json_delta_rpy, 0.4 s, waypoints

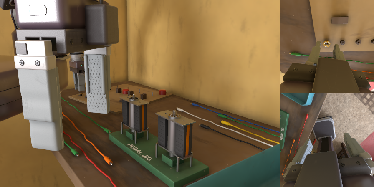R 330 -113 211, 0 0 -100, 0 -100 0, 94. L -107 629 48, 1 -1 -100, 77 -64 1, 38. Base. Camera 470 -338 304, -28 93 -25, 96 29 -1

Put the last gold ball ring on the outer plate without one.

{"right": {"position": {"x": 0.1, "y": 0.2, "z": 0.0}}, "left": {"position": {"x": 0.2, "y": -0.2, "z": -19.8}, "rotation": {"roll": -0.1, "pitch": 0.1, "yaw": 0.1}}}
